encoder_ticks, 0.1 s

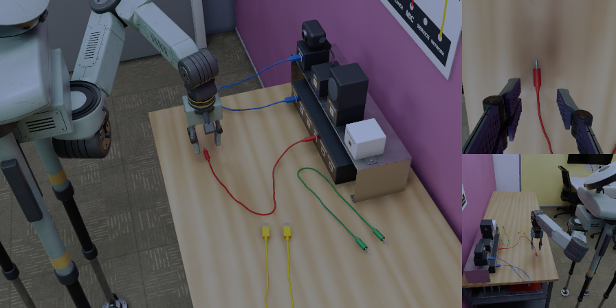R joints -73 110 69 140 64 93 20, 510 9 69, 0 11 -99, 100 1 0, 43. Torso joints 579. Base. Camera 388 -1043 1081, 12 69 -71, 97 -23 -6
1218,3298,2835,3638,2775,3109,2273,43,579,0,0,2048

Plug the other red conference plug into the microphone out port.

1216,3298,2835,3639,2771,3108,2264,43,579,0,0,2048
